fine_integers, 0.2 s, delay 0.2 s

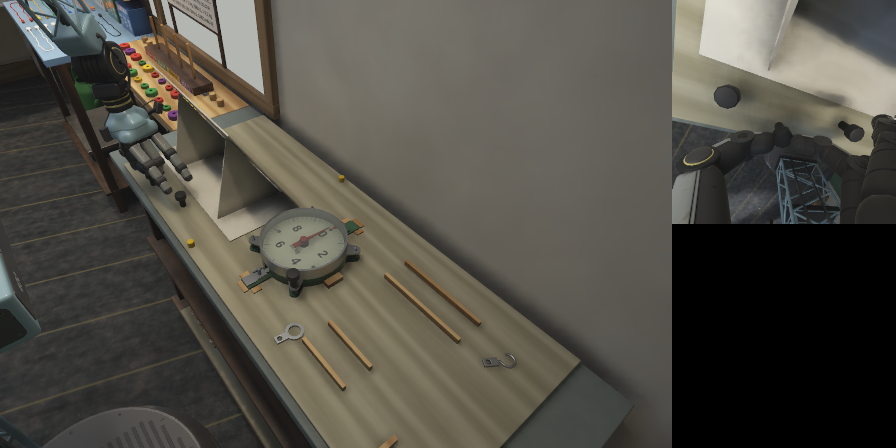R 461 399 58, 5 -15 -99, 26 -95 16, 18, tips 0 -23 158, 30 115 165, 0 18 160, -30 114 165. Camera 268 -574 722, 46 56 -69, 78 -63 1
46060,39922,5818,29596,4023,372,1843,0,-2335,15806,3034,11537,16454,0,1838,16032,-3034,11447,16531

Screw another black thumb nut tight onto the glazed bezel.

46692,38513,15135,29584,4153,390,387,0,-1583,15456,3034,10756,16950,0,591,15431,-3034,10931,16845
